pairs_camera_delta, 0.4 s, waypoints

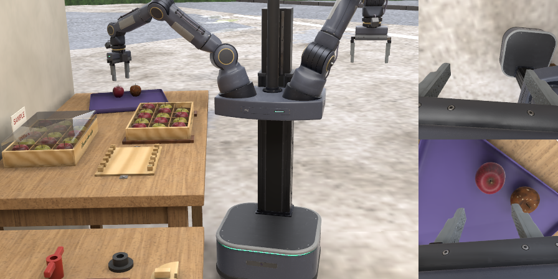R -420 -296 2469, 3 95 31, 67 -25 70, 68. L 593 -297 1925, 3 95 31, -96 -6 26, 110. Base. Camera 578, -3 -95 -31

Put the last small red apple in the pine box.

R: position x=-21 y=+10 z=+37 rotation rx=+0.1 ry=+3.8 rz=+1.2 | L: position x=+0 y=+0 z=+0 | base forward=+0 left=+0 turn_left=+0.0
